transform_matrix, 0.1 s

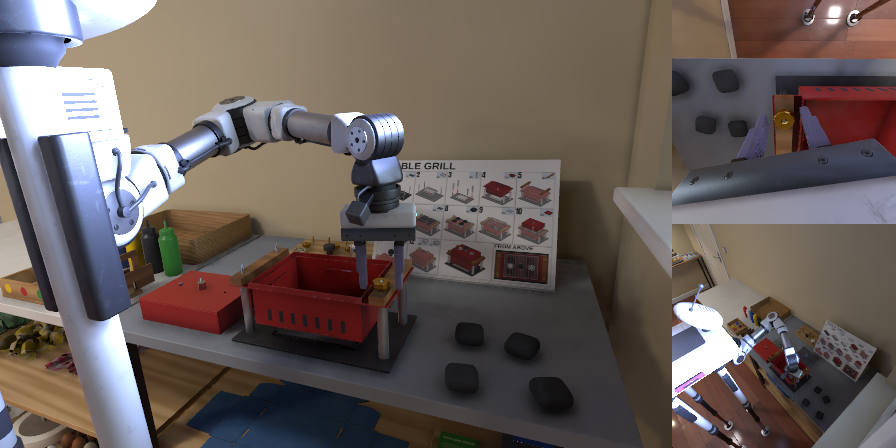R 461 -338 148, 0 0 -100, -25 97 0, 44. Base. Camera -120 -548 423, 86 42 -28, 42 -91 -6
matrix: -0.969 -0.245 -0.001 0.461 -0.245 0.969 -0.002 -0.338 0.002 -0.002 -1.000 0.148; gripper: 0.044
base: 0.000 0.000 0.000

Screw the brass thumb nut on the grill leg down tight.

gripper: 0.004
